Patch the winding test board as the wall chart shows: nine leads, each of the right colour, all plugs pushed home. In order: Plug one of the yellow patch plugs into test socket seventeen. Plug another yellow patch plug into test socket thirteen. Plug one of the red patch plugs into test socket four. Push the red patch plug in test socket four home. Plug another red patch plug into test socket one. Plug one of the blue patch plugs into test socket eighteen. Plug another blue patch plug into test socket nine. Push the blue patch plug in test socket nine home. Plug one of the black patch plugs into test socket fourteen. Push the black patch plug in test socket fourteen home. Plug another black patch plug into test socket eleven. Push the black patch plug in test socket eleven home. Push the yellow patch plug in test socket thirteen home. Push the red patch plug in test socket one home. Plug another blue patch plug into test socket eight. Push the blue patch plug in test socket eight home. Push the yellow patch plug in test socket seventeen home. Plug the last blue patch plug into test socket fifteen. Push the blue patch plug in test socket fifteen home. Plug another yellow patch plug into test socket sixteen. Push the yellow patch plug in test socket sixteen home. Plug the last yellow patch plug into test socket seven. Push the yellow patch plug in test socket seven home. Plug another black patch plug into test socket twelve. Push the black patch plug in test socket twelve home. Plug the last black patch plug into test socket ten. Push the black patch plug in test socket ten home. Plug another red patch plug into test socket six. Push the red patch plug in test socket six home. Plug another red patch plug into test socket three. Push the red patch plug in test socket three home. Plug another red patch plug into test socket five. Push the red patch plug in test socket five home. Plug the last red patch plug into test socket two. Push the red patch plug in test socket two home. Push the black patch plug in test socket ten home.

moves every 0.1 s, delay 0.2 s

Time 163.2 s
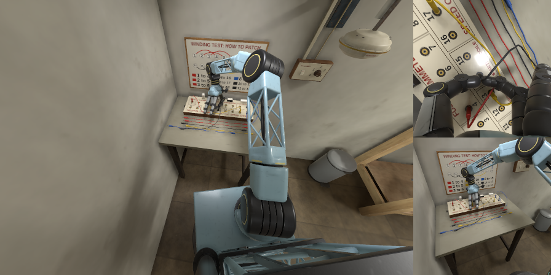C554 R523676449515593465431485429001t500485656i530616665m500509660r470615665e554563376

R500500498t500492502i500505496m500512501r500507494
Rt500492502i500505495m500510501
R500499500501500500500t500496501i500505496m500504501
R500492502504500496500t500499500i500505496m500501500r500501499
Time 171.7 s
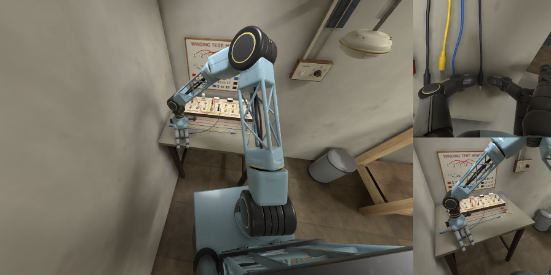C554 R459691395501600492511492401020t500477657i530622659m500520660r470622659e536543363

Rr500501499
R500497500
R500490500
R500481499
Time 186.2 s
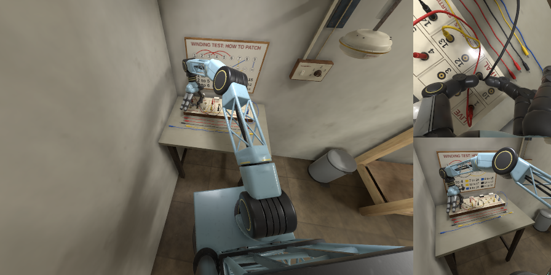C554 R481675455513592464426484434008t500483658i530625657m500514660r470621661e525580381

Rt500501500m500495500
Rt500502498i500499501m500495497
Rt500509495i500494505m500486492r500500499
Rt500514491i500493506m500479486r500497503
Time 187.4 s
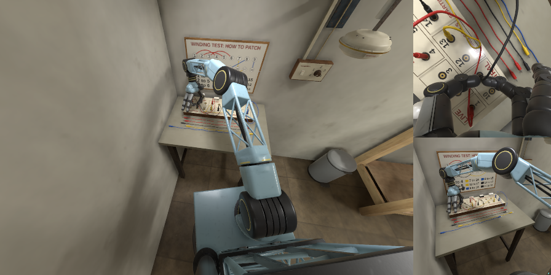C554 R481676455513593464426485434002t500484658i530606670m500510660r470609670e525581381

R499513498i500492504
R499510498
Rr500496502
Ri500498501r500493504
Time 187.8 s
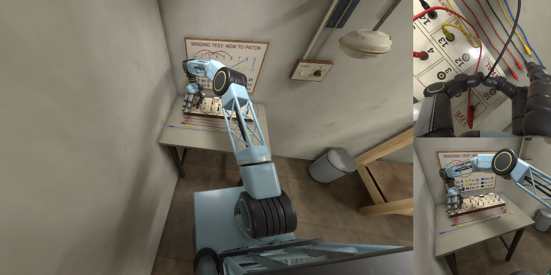C554 R481677455513593465426485434002t500484658i530598675m500510659r470607671e525581382

hold
R499509498t500515491i500499500m500478486r500495502
R499504498t500510494i500507496m500485491r500504498
R499499498t500500498i500519490m500499497r500516490
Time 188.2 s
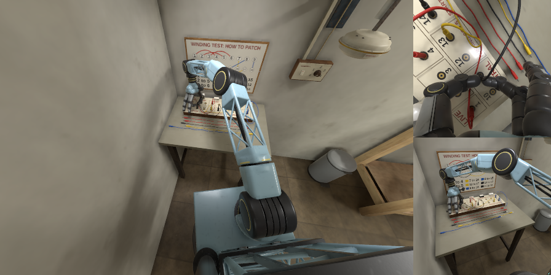C554 R481677455513593465426485434002t500485658i530595676m500510659r470601674e525581382

Rt500493501i500522487m500510501r500521486
R499499499t500492501i500520486m500512501r500518486
Rt500493500i500512490m500511502r500511491
R500498500t500497500i500511491m500505501
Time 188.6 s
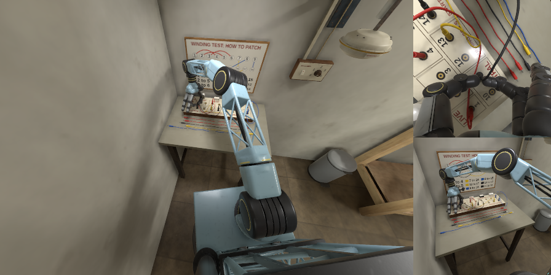C554 R481676455513592464426485434009t500481658i530615665m500514659r470617664e525581381

R501493501503500496500m500501500
R501486503508500491500i500503497
R499478505511500488500
R501471507514500487500
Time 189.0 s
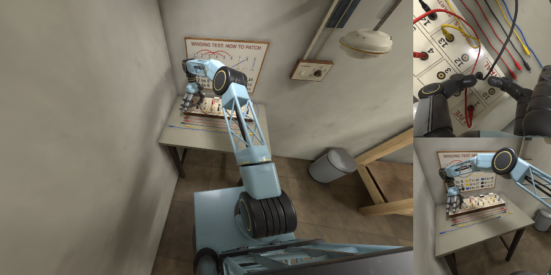C554 R481674455518593469425493434021t500477658i530625657m500521660r470625657e523577379

R505460510515500490500
R510450512514499496500
R520445512511498501500
R530452507505498505500e532464486
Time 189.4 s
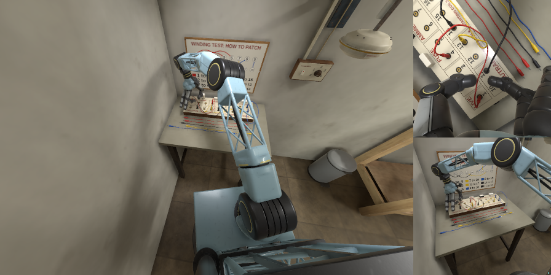C554 R484657460531594488426516435021t500477658i530625657m500521660r470625657e520562372

R542483491490500510500
R550517478477501513500
R541539480479500513500
R525541485488500511500
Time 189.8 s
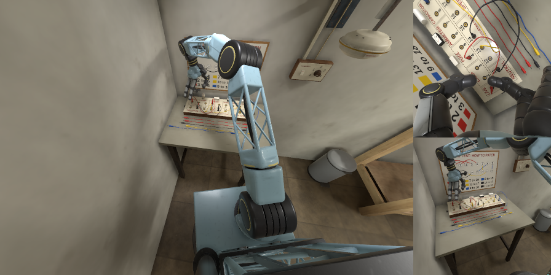C554 R497647459521596483425505434021t500477658i530625657m500521660r470625657e536555371

R511534491495500506500
R505525497
R501513499499501501500
hold
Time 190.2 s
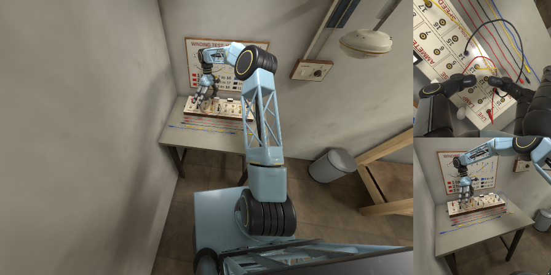C554 R506662453509594468426485434021t500477658i530625657m500521660r470625657e545561374

hold
hold
R502507497499499498500t500502500m500498500
R505514494497499497500t500501499i500499501m500498499
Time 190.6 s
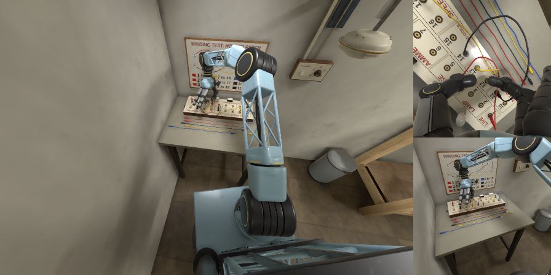C554 R507664453508594467426484435021t500477658i530625657m500521660r470625657e546561375

R504519495497499497500t500504498i500496504m500494497r500497503
R503519497498500498500t500500499i500501500m500499500r500500499
R501518498499500499500t500502499i500498501m500497499r500499501
R501514499t500500501i500501498m500501502r500502498
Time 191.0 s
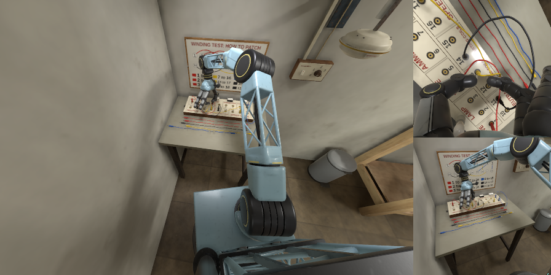C554 R508671451512593464426484435015t500479657i530623658m500517658r470623659e544565377

R501509500i500501499m500499500r500501500
Ri500503497m500501501
Ri500503497m500501501r500501499
Ri500505496
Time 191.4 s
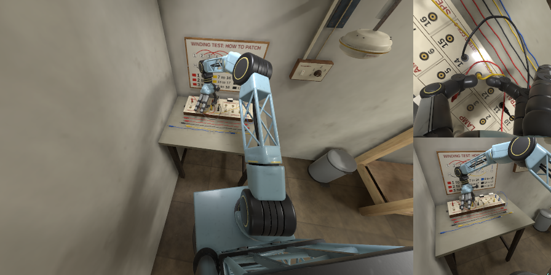C554 R509675450513592464426485434015t500479658i530620661m500517659r470623658e544567378

Rt500501500m500499500r500501499
Rt500505500m500496500
Rm500495500
Rt500505500m500495500
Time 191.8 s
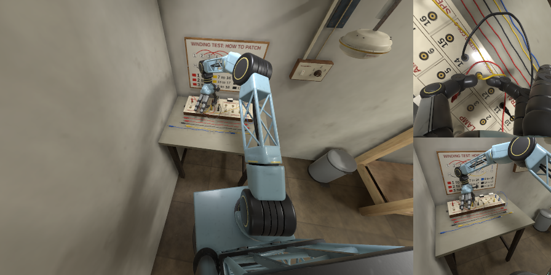C554 R509675450513592464426485434015t500479658i530622660m500518660r470625657e544567378

Rt500504500m500495500
Rt500499500m500495500
Rm500495500
Rm500495500
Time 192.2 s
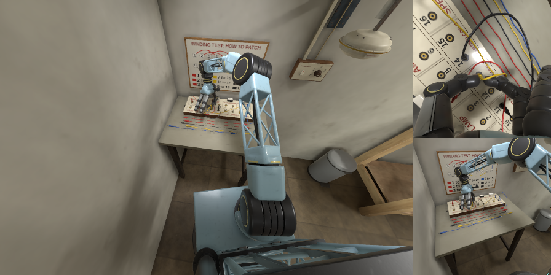C554 R509675450513592464426485434004t500484658i530623659m500512660r470625657e544567378

Rm500495500
Rt500502500m500498499
R500500500t500507497i500499501m500491494r500495504
Rt500509496i500494505m500488492r500493506
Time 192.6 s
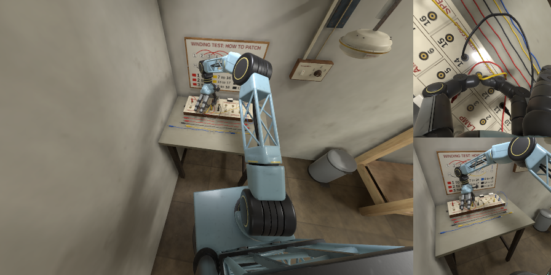C554 R509675450513592464426485434001t500482658i530623659m500507661r470625657e544567378

Ri500491507m500489493r500493506
Ri500491507r500492506
Ri500492506r500492506
R500502499i500492505r500492506
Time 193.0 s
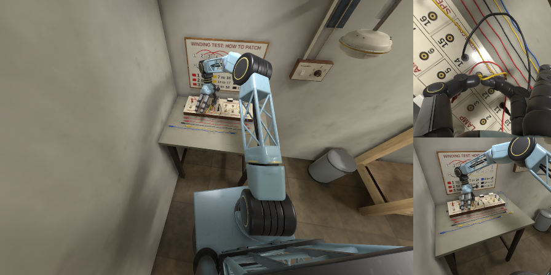C554 R509675450513592464426485434000t500484658i530615665m500507660r470617663e544567378

R500505499i500493505r500492505
R500507500t500509495i500494504m500487492r500492505
R499509500t500511494i500495503m500484490r500492505
R499510499t500512494i500499500m500482489r500492505
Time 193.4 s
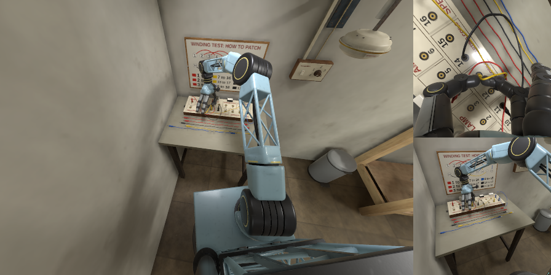C554 R509676451513593464426485434000t500484658i530607671m500507660r470607670e544567378

R500512499t500513493i500500499m500480487
R500512499t500514492i500498501m500478485
Rt500515492i500495503m500476484
Ri500494503
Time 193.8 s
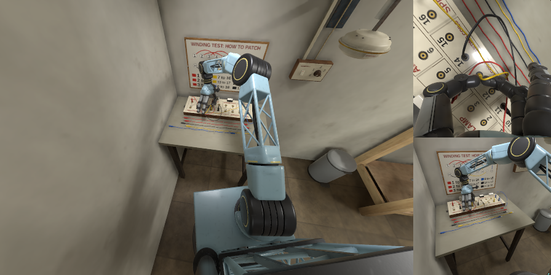C554 R509677451513593465426485434001t500485656i530604672m500509660r470599675e544568378

Ri500497502
hold
Ri500498501
R499507499t500512494i500501499m500479487r500503498
R499501498t500504498i500511493m500493494r500512492
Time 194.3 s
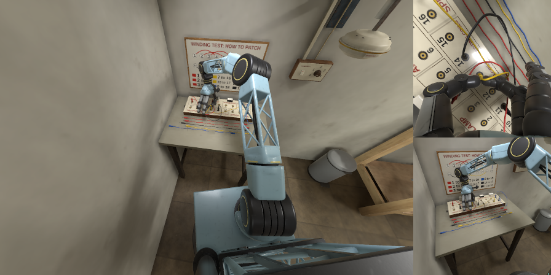C554 R509677451513593465426485434001t500485656i530599675m500509660r470599675e544568378

R500499498t500495501i500519488m500507499r500516490
Rt500493501m500512500r500520486
Rt500492501i500515489m500514501r500515488
Rt500493501i500511491m500509501r500510492
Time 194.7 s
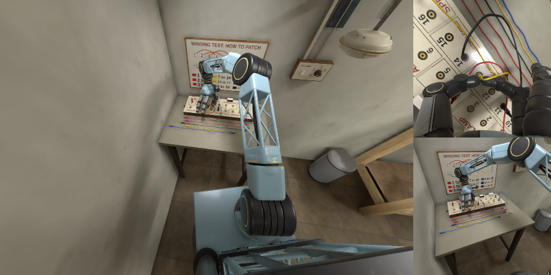C554 R509676450513592464426485434008t500482657i530614666m500513659r470615665e544567378

R500495501502500497500t500495501m500503501
R500488503506500493500i500503497
R499479505510500489500
R500472506514500486500i500502498m500499500
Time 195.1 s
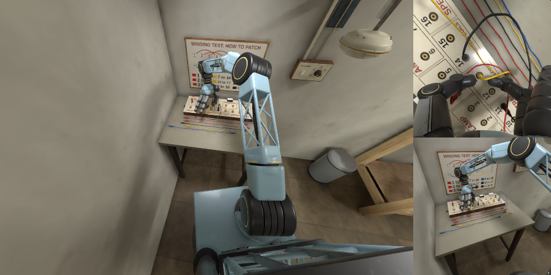C554 R509673451519593469425494434023t500475658i530623659m500521660r470625657e542564376

R503462510515500488500t500501500
R508449514516499494500t500502500i500504496
R507443517514492500500
R499445518511483503500t500502500
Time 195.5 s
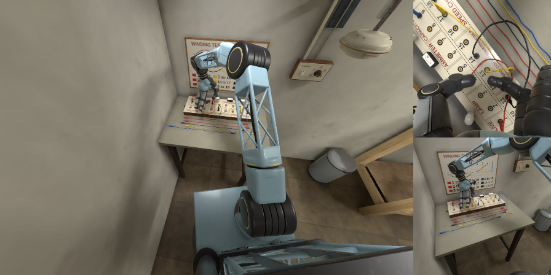C554 R511658456531594488426516435022t500475658i530622659m500521660r470625657e536549367

R483464518504472503500
R468489513495463502500e500507505
R460506511490458500500
R459510510489457498500
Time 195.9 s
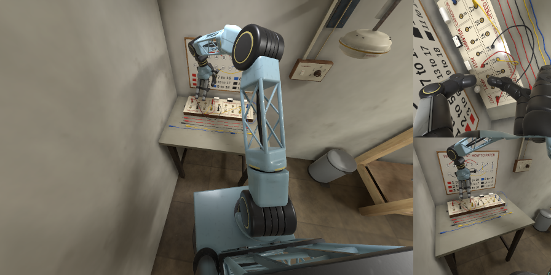C554 R504642464527596505455517412020t500477658i530622659m500520660r470625657e538543363

R458508509489456496500
R458508509490456494500
R459511509491457493500
R460512509493458492500e474525510
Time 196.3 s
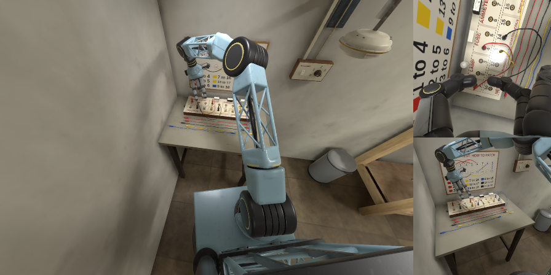C554 R486646468529596507520501402020t500477658i530622659m500520660r470625657e530554369

R469513507496467493500e486522510
R484512504499483496500e500518510
R495510502500493498500e509516510
R497509501500496499500e511516510
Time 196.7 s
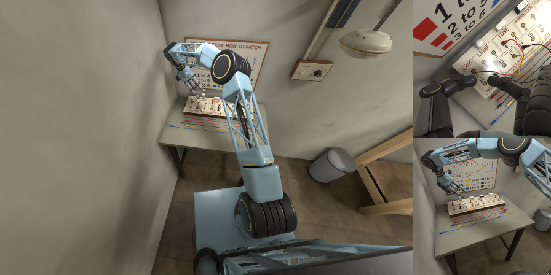C554 R474651471533593513562489422020t500477658i530622659m500520660r470625657e524564374

R496509500500496499500e511516510
R496509501500496499500e512521511
R496510501500496499500e513525512
R496510501500496499500e514529513
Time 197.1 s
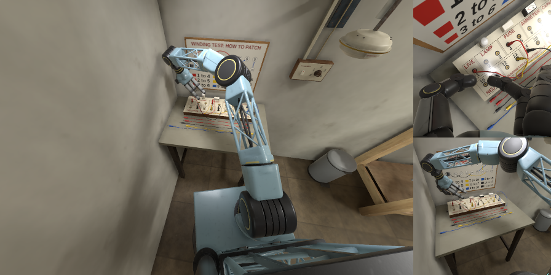C554 R471655471534593515567488427020t500477658i530622659m500520660r470625657e528572378

R496509500500497499500e515536514
R499507500500498500500e516543516
R501504502e512532510
Re505514504
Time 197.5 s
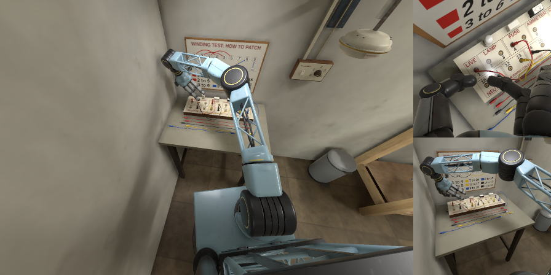C554 R470658471533593517570487430020t500477658i530622659m500520660r470625657e534587384

hold
hold
R500507500501504500500
R499513501501508500500
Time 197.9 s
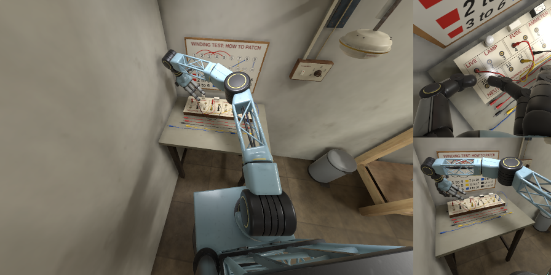C554 R470658472533593517570487430020t500477658i530622659m500520660r470625657e536591385

R498515502501509501500
R499513501501508501500
R501507500500505501500
hold
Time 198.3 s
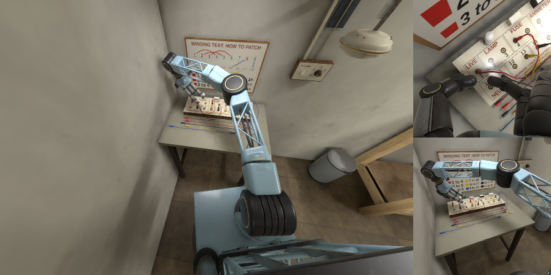C554 R470664472534593514561489421020t500477658i530622659m500520660r470625657e533594386

hold
hold
hold
R501508502t500501500i500503497m500498500
R502515504501500499500t500501499i500502498m500498499
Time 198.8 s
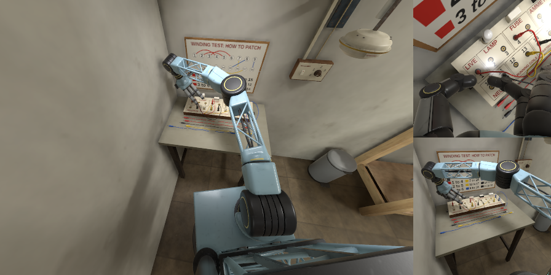C554 R470664472534593513561489421020t500477658i530622659m500520660r470625657e533594386

R502519503t500503498i500500499m500494497r500498502e501511502
R501517501t500500499i500503497m500499500r500500499e501512503
R501516500t500502499i500503497m500497499r500499501
R501513501t500501501i500503497m500502502r500502498
